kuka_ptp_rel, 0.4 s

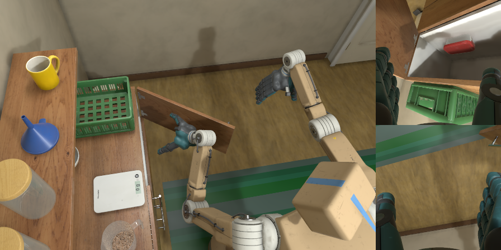R joints 86 14 39 18 -116 -62, 730 -158 888, 1 -1 -100, 26 97 -1, 156, tips 0 -96 181, 43 93 184, 14 93 184, -14 93 184, -43 93 184. L joints 32 24 110 -11 -102 -32, 637 415 795, 54 49 -68, -78 60 -19, 156, tips 0 97 180, 43 -93 184, 14 -93 184, -14 -93 184, -43 -93 184. Torso joints 315. Camera -83 509 2039, 52 -13 -84, -18 -98 4

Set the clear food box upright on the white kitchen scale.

L: PTP_REL {A1 -1.19, A2 1.25, A3 -2.51, A4 -5.37, A5 -0.88, A6 -0.49}
